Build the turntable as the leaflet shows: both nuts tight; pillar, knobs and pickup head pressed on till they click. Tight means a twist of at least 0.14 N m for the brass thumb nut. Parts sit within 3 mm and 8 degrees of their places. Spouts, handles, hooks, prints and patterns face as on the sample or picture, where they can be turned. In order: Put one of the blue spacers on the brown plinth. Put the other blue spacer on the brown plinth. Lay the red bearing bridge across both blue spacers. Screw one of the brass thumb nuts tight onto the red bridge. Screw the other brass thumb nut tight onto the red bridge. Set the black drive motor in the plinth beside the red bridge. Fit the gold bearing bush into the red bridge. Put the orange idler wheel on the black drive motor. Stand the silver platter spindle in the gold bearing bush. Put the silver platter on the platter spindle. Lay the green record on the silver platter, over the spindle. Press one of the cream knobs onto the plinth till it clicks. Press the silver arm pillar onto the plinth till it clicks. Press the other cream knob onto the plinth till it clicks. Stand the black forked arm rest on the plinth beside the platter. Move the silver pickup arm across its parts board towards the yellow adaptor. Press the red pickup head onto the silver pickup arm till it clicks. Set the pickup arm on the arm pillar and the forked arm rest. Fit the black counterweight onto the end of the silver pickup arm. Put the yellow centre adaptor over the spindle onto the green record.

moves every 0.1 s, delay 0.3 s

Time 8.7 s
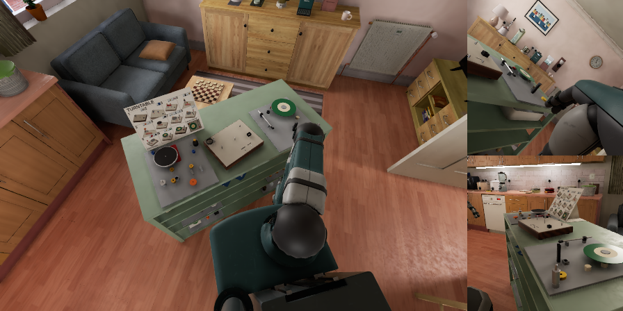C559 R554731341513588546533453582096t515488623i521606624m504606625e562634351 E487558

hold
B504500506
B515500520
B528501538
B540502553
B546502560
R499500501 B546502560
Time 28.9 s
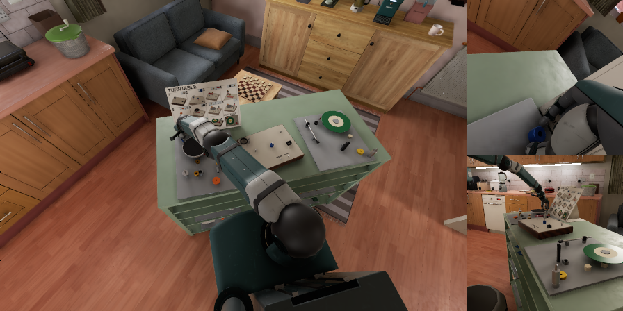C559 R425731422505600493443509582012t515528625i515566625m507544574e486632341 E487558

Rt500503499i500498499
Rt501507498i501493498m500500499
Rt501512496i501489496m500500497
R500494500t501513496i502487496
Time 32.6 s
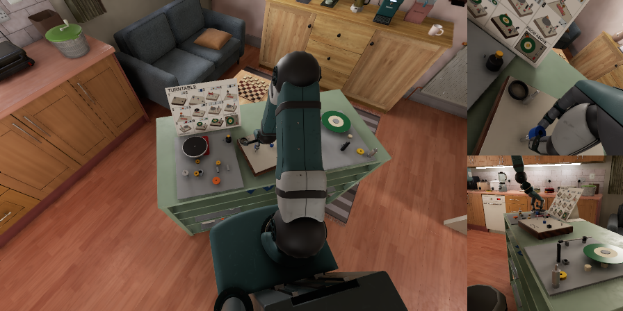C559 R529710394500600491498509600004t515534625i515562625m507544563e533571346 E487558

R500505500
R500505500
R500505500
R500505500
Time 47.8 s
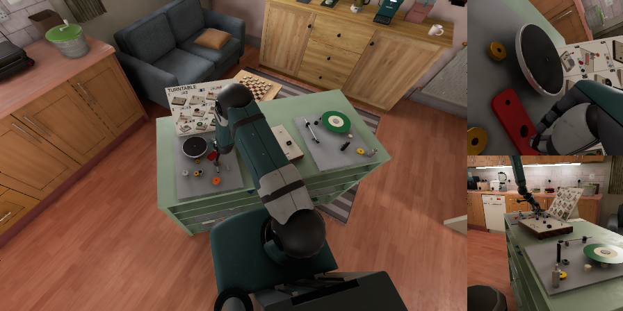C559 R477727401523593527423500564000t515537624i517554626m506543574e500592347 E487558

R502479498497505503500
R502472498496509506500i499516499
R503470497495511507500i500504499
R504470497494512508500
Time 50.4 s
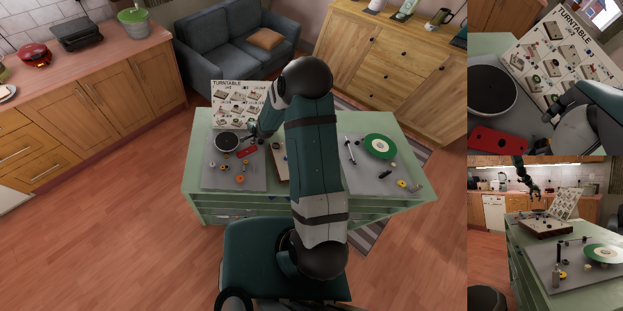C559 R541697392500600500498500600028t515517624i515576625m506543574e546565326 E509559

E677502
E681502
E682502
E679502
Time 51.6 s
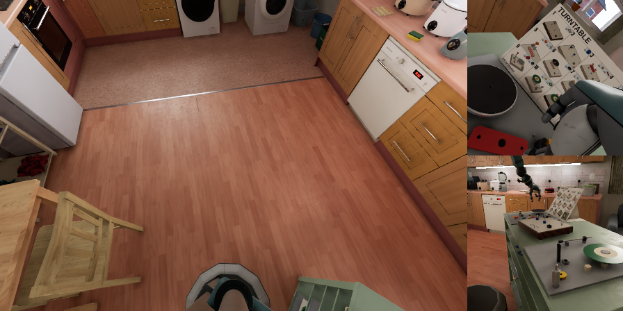C560 R614697119500600500587500451028t515517624i515576625m506543574e554565148 E629560

hold
hold
hold
hold
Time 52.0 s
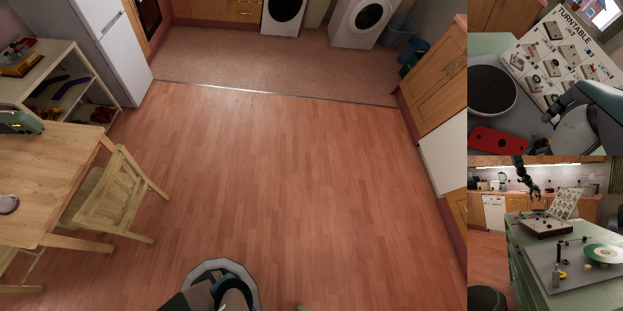C561 R580697093500600500571500430028t515517624i515576625m506543574e530565137 E644560

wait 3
E490500
E470500
E443499
E414499
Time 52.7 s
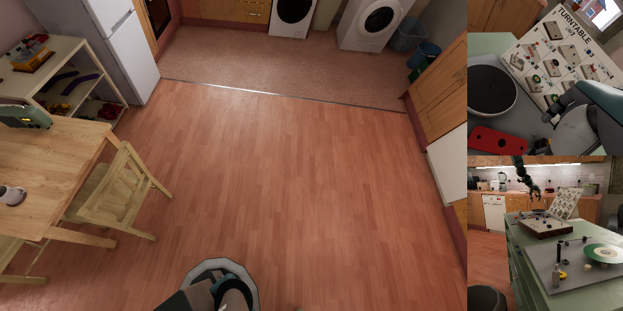C560 R579697093500600500571500430028t515517624i515576625m506543574e530565137 E645560

E387498
E364498
E347497
E335497
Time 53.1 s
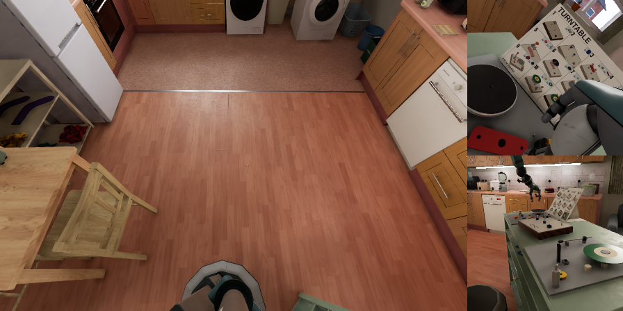C560 R620697125500600500589500455028t515517624i515576625m506543574e559565151 E626560

E329497
E329497
E336497
E350497
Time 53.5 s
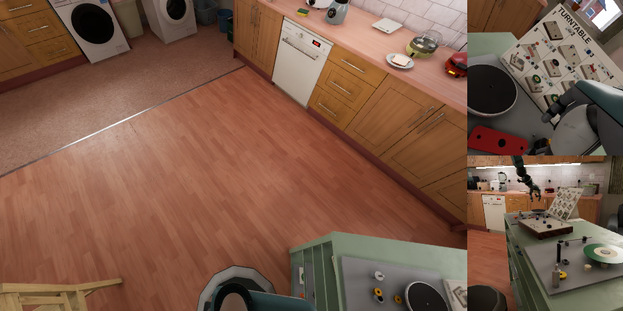C560 R662697226500600500597500522028t515517624i515576625m506543574e598565208 E587559

E369498
E393498
E421499
E452499
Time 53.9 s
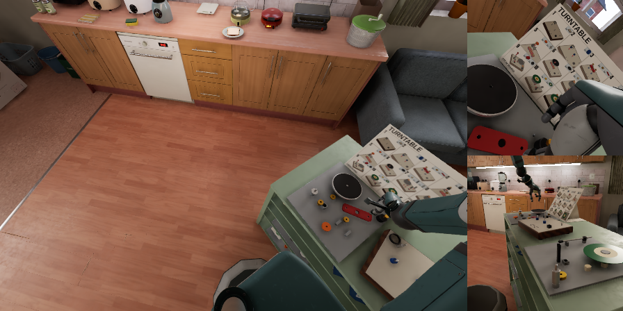C559 R631697329500600500562500578028t515517624i515576625m506543574e593565275 E548558

hold
hold
hold
hold
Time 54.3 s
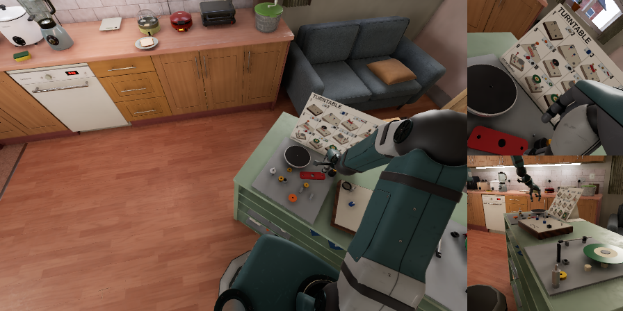C559 R601697362500600500539500592028t515517624i515576625m506543574e578565299 E533558

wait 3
B495500497
B484500492
B470500489
R499499497 B458500490
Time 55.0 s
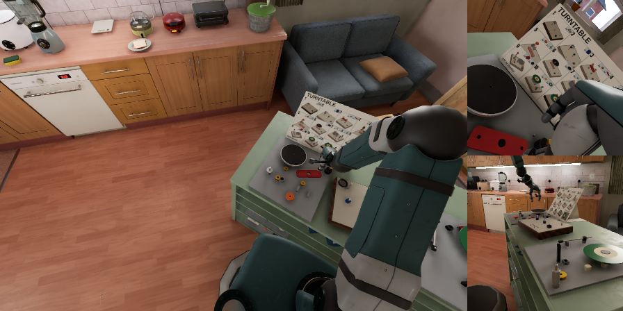C559 R599697363500600500538500593028t515517624i515576625m506543574e578565299 E532558

B449500486
B443500481
B439499478
R501499499 B438499476
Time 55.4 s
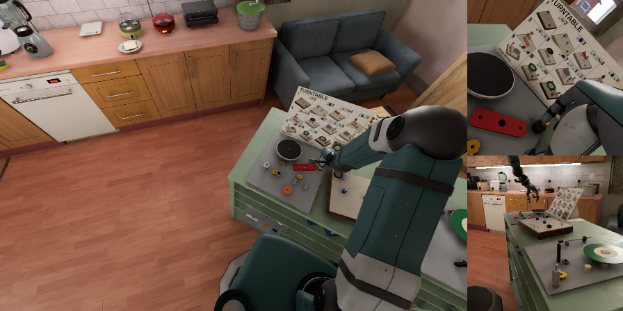C559 R599698363500600500538500593028t515517624i515576625m506543574e577565297 E532558

R500499499500501500500 B440499474
B446499474
B454499477
B465499481
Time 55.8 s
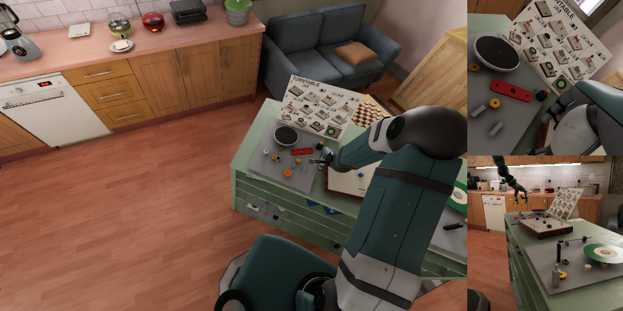C558 R600697363500600500538500593028t515517624i515576625m506543574e577565297 E532558

R500501501 B477499487
B490498492
B499498491
B504498483
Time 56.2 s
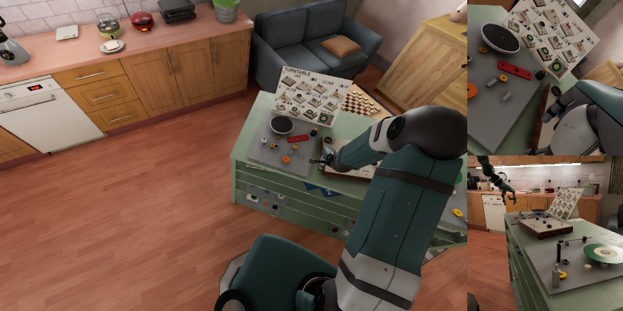C558 R600697363500600500538500592028t515517624i515576625m506543574e578565301 E532558

B506498472
R501499499 B507498461
B509498452
B510498443
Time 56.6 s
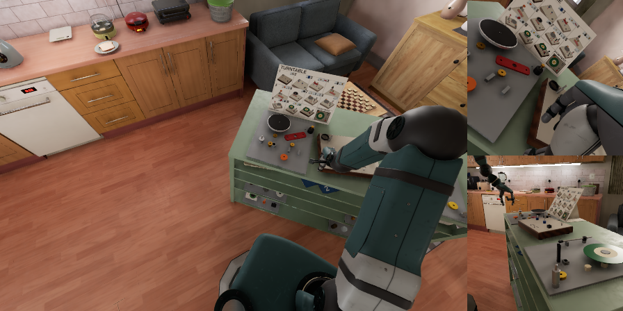C559 R600698362500600500538500592028t515517624i515576625m506543574e579565300 E532558

B512498437
R501500500 B513498431
B513497427
B513497425
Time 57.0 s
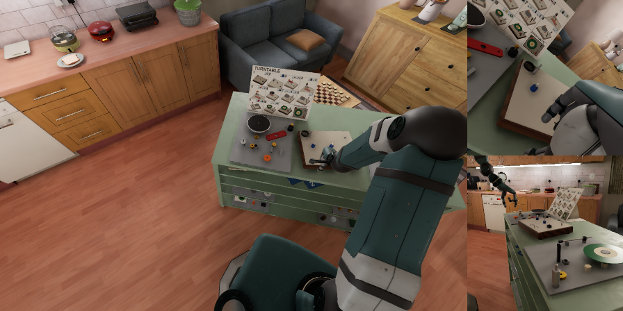C559 R600698362500600500538500592028t515517624i515576625m506543574e580565299 E532558

R500500499 B514497424
B514497426
B513497428
B512497433
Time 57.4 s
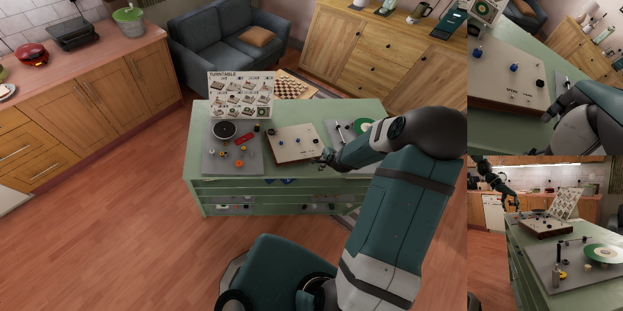C559 R600698362500600500538500592028t515517624i515576625m506543574e581565300 E532558

B511498438
B510498445
B508498453
B506498462
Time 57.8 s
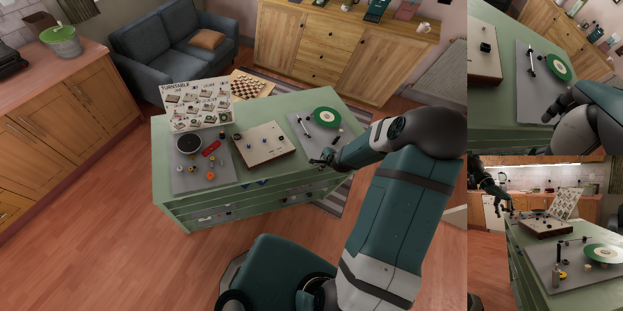C559 R600698362500600500538500592028t515517624i515576625m506543574e580565300 E532558

R499499500 B504498473
B502498483
R499500500 B502498494
R499500500 B510498505
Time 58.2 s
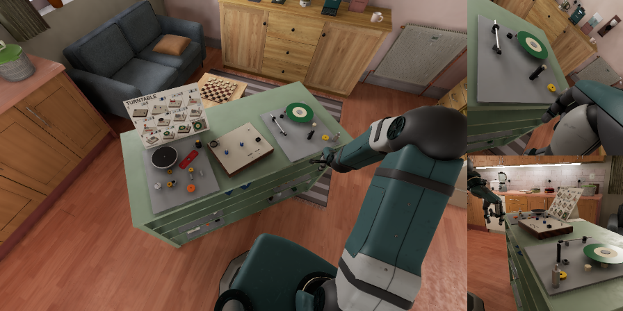C559 R600698362500600500538500592028t515517624i515576625m506543574e578565300 E532558

B523498518
B536499536
R501502503499500500500 B547501552
B555502560
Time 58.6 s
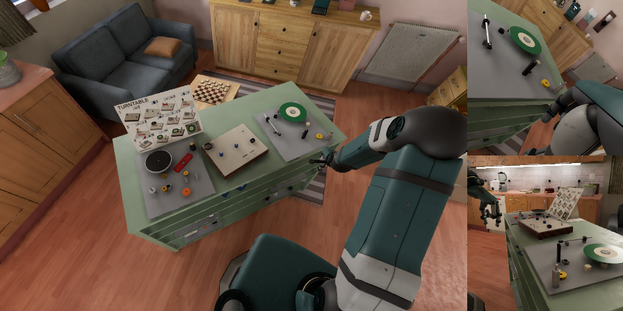C558 R600697363500600500538500592028t515517624i515576625m506543574e578565301 E532558

R499500501 B560503562
R500501501500500500500 B563504563
B562504561
B558504556
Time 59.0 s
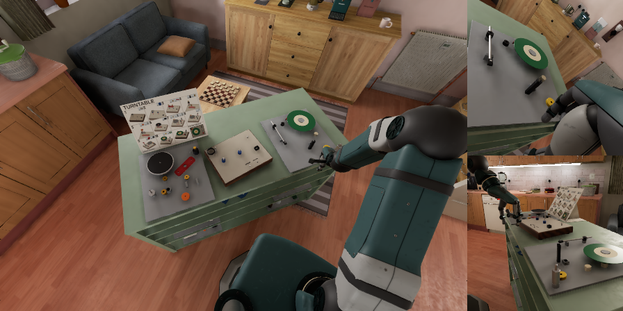C558 R599697363500600500538500592028t515517624i515576625m506543574e578565304 E532558

B550504549
B540503539
R500498498 B528503526
B515502514
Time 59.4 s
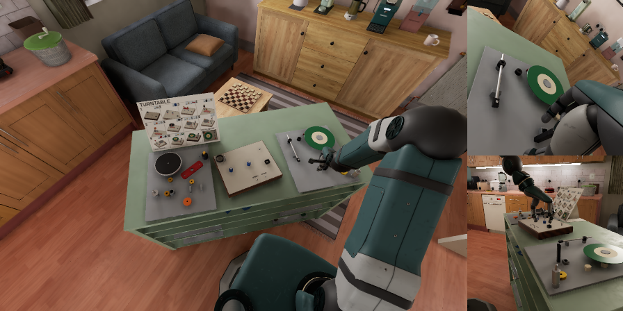C559 R599698362500600500538500592028t515517624i515576625m506543574e577565302 E532558

R500499498
R500499498
hold
hold
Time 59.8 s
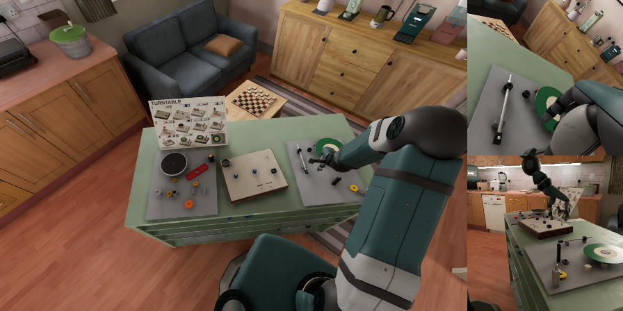C559 R599698362500600500538500592028t515517624i515576625m506543574e577565299 E532558

hold
hold
B500500500
Rt500499500i500502500
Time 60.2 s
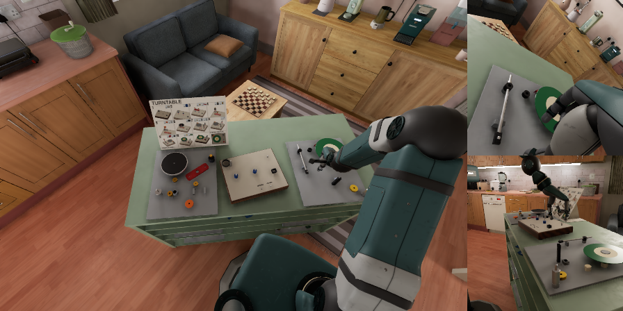C559 R599698363500600500538500592028t515517624i515576625m506543574e578565300 E532558

Rt500492501i500510501
Rt500482501i500520501
Rt500475499i500524499
Rt501478498i501519497
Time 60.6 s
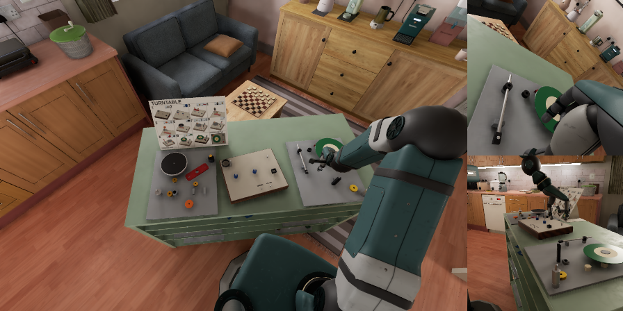C559 R599698363500600500538500592029t515516624i515578625m506543574e578565300 E532558

hold
hold
hold
R499498500t500502500i500499500
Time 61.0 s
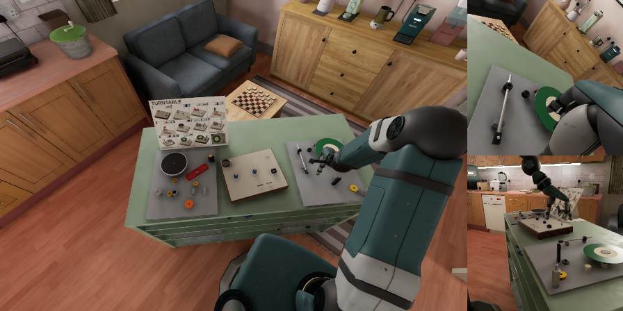C559 R599698363500600500538500592068t515490624i515603625m506543574e578565300 E532558

R495490500500499500500t500515501i500488502
R489482500500498500500t500516500
R473484501500494500500t500515496i500485496
R457490503500491500500t500512489i500488491
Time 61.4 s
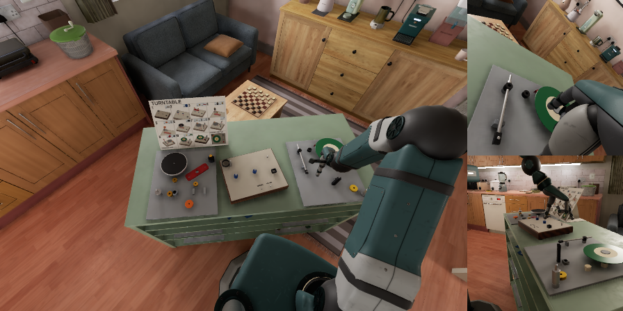C559 R599697363500600500538500592069t516489623i516604624m506543574e577564299 E532558

R450497504500489500500t500511484i500487483
R447501503500489500500t501508494i500496498
R446504503500489500500t499504499i500495497m500500497
R446505503500488500500t499500499i500499498m500501500
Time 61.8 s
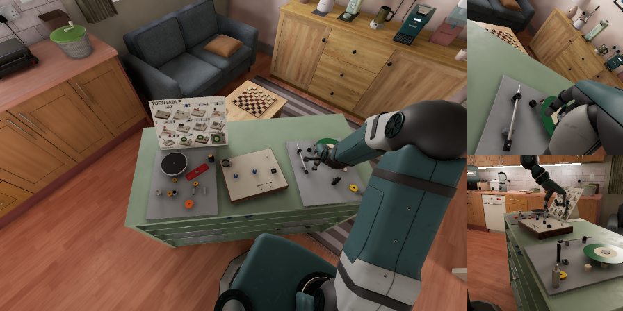C559 R586691363500600500529500596039t516510617i516584619m506543574e569559298 E532558

R446507503500488500500t499501497i500497496m500500499
R446508503500489500500t500504497i500497498m500500498
R446508503500489501500t500505498i500496499m500500497
R446508503500488500500t500497501i500502500m500500502
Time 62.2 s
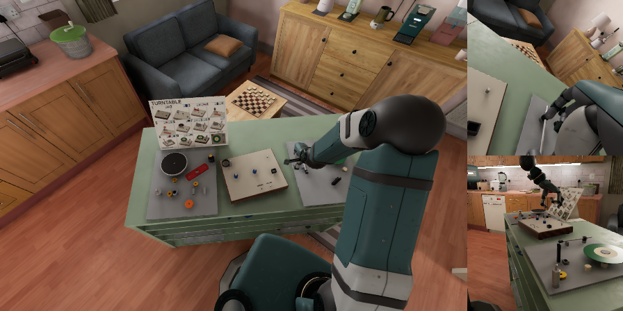C559 R564693365501600500511500599031t515515612i516578613m506544573e558560301 E532558

R446509502500488500500t500498501i500501500m500500502
R447509503500489500500t500501500i500499499m500500499
R447509503500489501500t500504499i500496498
R446510502500489500500m500500497
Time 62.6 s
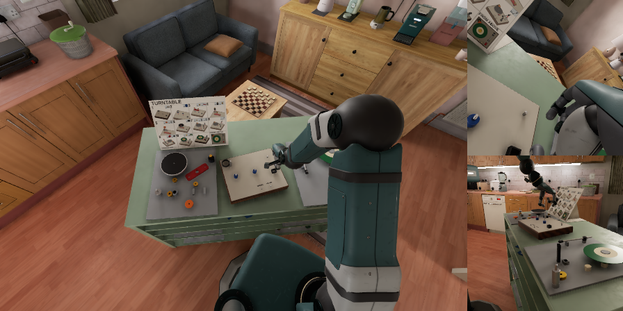C559 R541697366501600500493500600029t515517610i516577612m506544573e547563304 E532558

R447511502500489500500t500496500i500504500m500500503
R447511502500490501500t500498500i500502500m500500502
R447511502500490501500t500501499i500499499m500500499
R447511502500490500500t500504499i500496499
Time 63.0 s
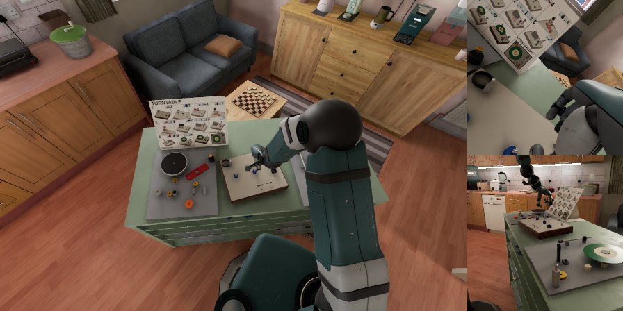C559 R519701367501600500477500597025t515519610i516574610m506544570e535568305 E532558

R448512502501490500500t500498498i500502498m500500502
R448513501501491501500t500498499i500502498m500500503
R448513502500492501500t501496498i500504498m500500503
R449514502500492500500
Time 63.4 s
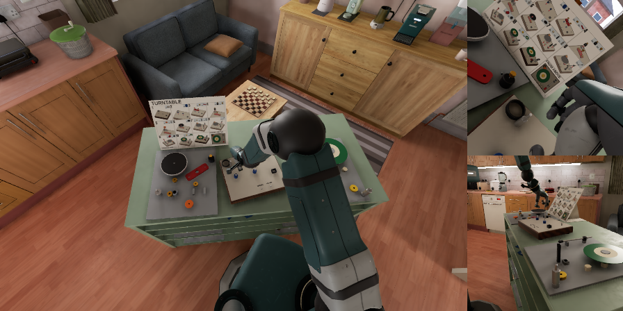C559 R497706369501600500462501593025t515519609i516574609m506544570e523576306 E532558

R449515501500492500500t500499499m500500501
R450517501501492500500
R452518501501493500500
R456519501501494500500
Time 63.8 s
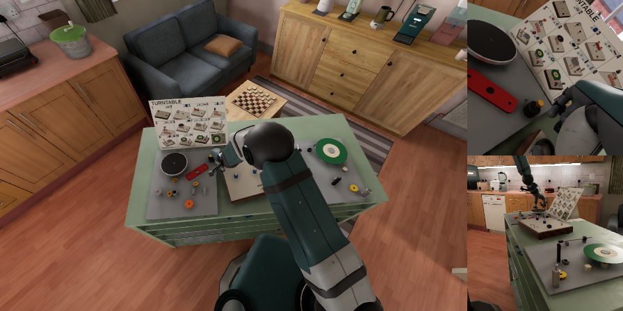C559 R475712370501600500451501587030t516516607i516578607m506544574e512586306 E532558

R465521501501495501500
R475522501501497501500
R486519500500498500500
R495514500
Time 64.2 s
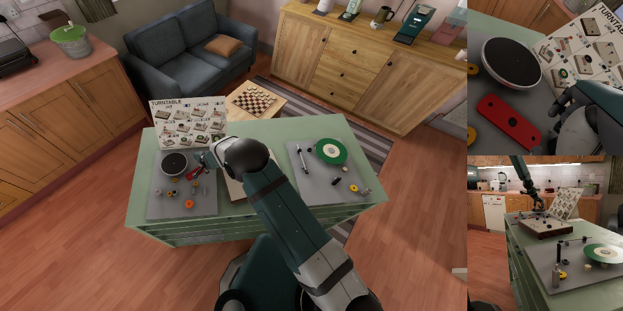C559 R455720371501600500442500581030t516516607i516579607m506544574e504599305 E532558

R499507499
hold
R500500500
hold
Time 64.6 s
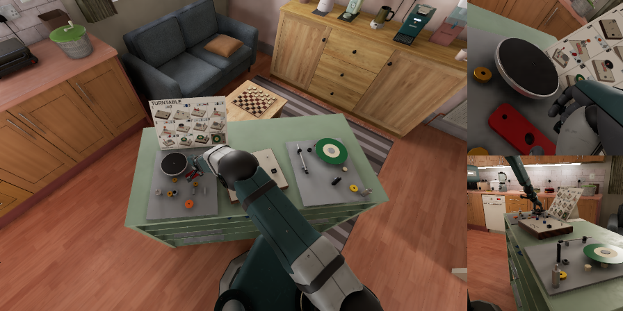C559 R450728371502600500440501580030t516516607i516579607m506544574e502606305 E532558

R500501500
R501509500
R501517500499501500500
R501519501
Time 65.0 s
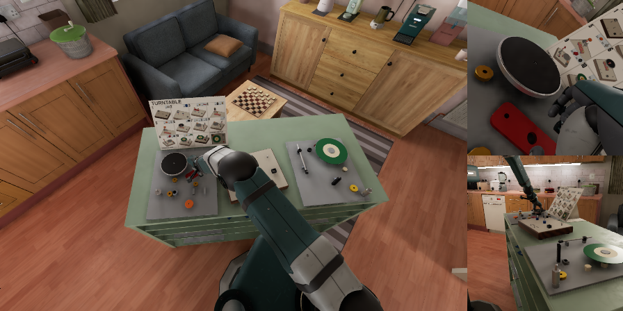C559 R450728371501600501440500580030t516516607i516579607m506544574e502607305 E532558

R501515501499501500500
R501509500
hold
hold
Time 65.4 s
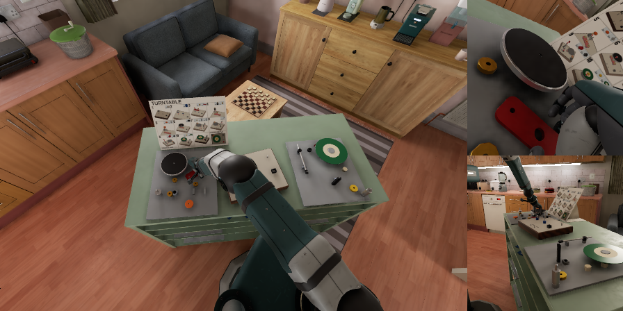C559 R450735371502600499441501580030t516516607i516579607m506544574e502613306 E532558

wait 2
R500500500
R500501500
hold
R501501499
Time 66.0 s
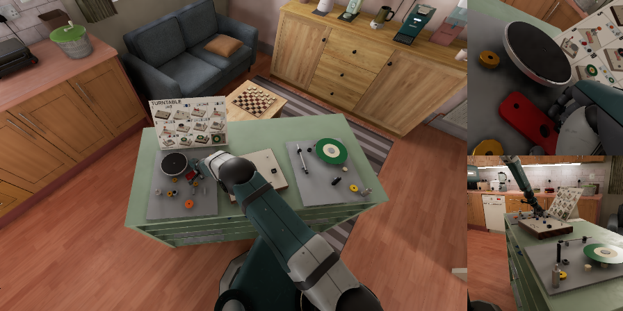C559 R450736371501600499441502581030t516516607i516579607m506544574e502614306 E532558

hold
Ri500500501
R500501500i500499501
hold
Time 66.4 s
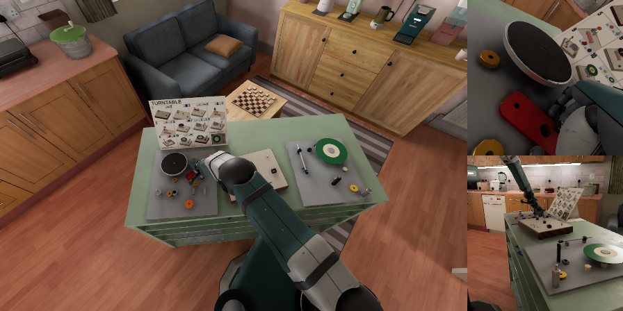C559 R450736371501600499441501581030t516516607i516578607m506544574e502615306 E532558

hold
Rt501505499i501495500
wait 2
R501500500t500503500i500495500
Rt500501500i499500500
R500500500i500499500m500500499
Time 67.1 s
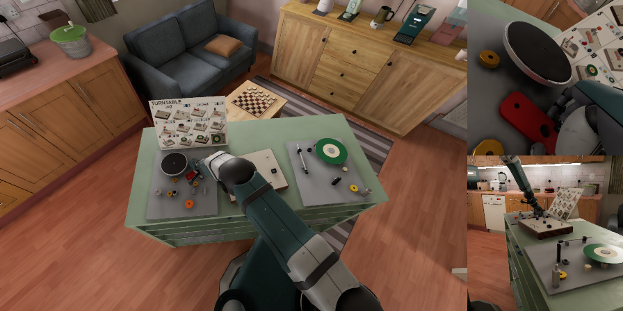C559 R450737371501600499441501581024t517520606i517574607m506544574e502615306 E532558

Rt500502499i500498499m500500497
R500501500
Rt500503500i500496500m500500497
Rm500500497
Rm500500497
Rt501504499i501496499m500500497
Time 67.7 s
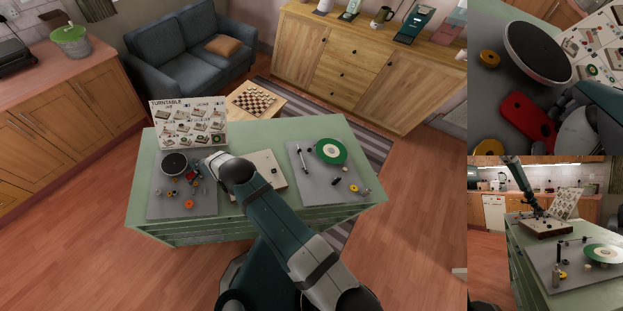C559 R450737371501600499441502581022t516521606i517573607m506544571e502615306 E532558

Rm500500497
hold
R500503499501500500500t500503499m500500497
R500502499501500501500
R501499499
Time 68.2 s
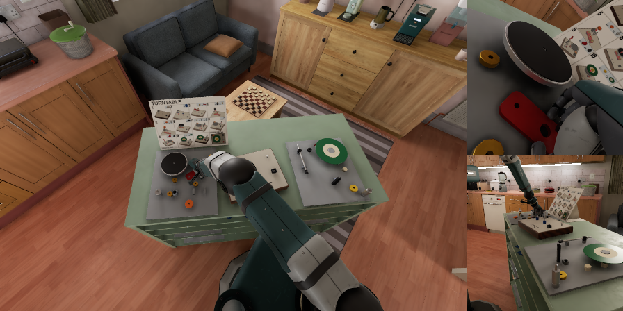C559 R450737371501600499441502581022t517521606i517573607m506544567e502615306 E532558

R500495500
R500492501
R500490500
R500490500
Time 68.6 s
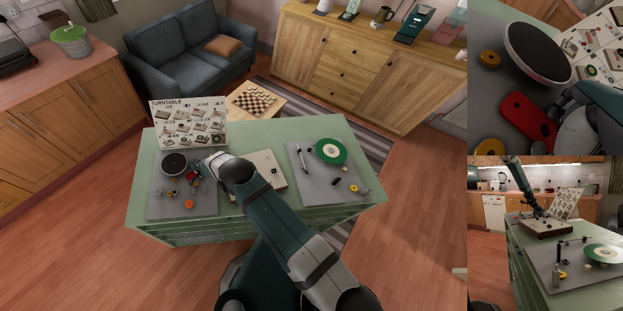C559 R451736371501600500441500581022t517521606i517573607m506544565e502614306 E532558

R500492500
hold
hold
hold
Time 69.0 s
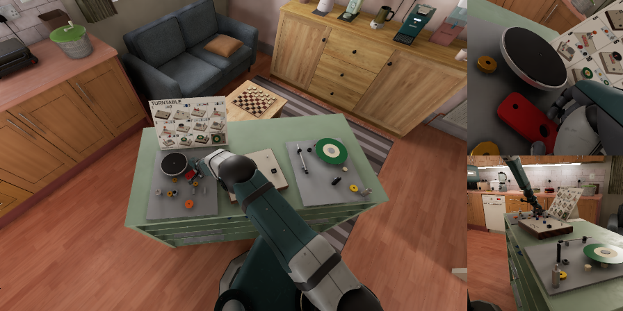C559 R450732371501600500441500581022t517521606i517573607m506544565e502610306 E532558

R501488500
R503475499
R513465498500502500500
R524462497500503500500
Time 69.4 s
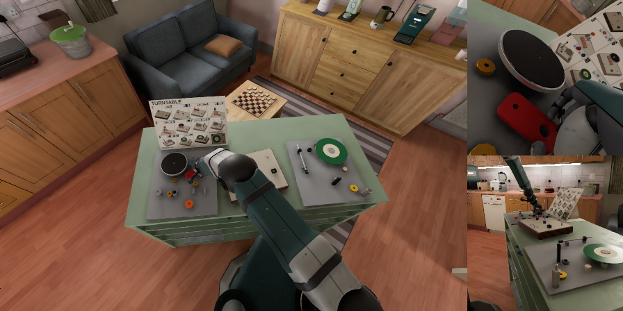C559 R451730371501600500441500581022t517521606i517573607m506544565e502608305 E532558

R535466496500505500500
R543473494499506500500
R548480493499507500500
R550484493499508500500
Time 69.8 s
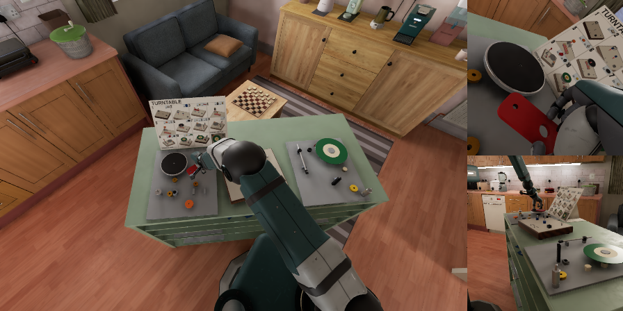C559 R460715370500600501445499583022t517521606i517573607m506544565e507591305 E532558

R552488494499508500500
R553491494500508499500
R553495494500509500500
R553498494499510500500
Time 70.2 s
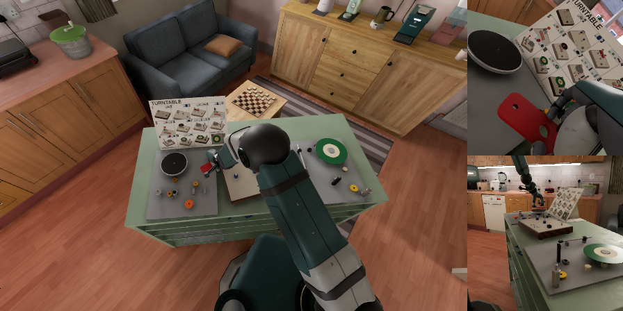C559 R481708367500600500455500589022t517521606i517573607m506544565e517578305 E532558

R551502494499509500500
R548506494500509500500
R538514496500507500500
R526519497500505499500
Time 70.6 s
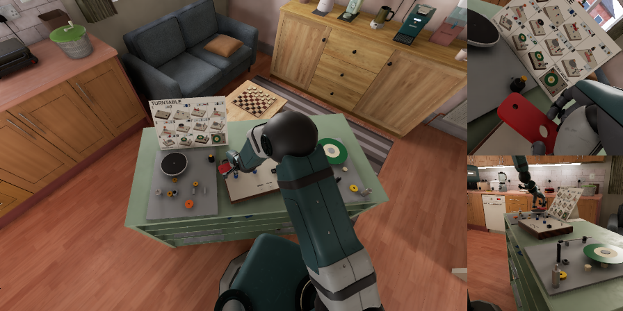C559 R502707364499600500468500595022t517521606i517573607m506544565e527573306 E532558

R514519499
R506515500
R502509500
hold
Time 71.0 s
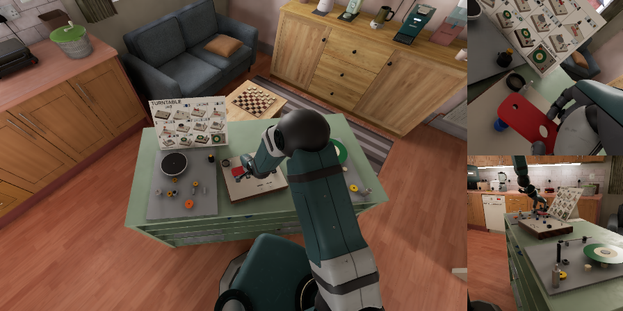C559 R514714362499600500475500597022t517521606i517573607m506544565e532577310 E532558

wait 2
R500500500
R500501500
R500503500
R500504500
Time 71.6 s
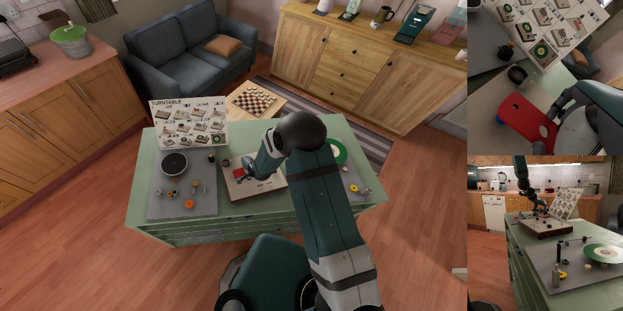C559 R514716362500600500475500597022t517521606i517573607m506544565e532579311 E532558

R500504500
R500504500
R500505500
R500505500
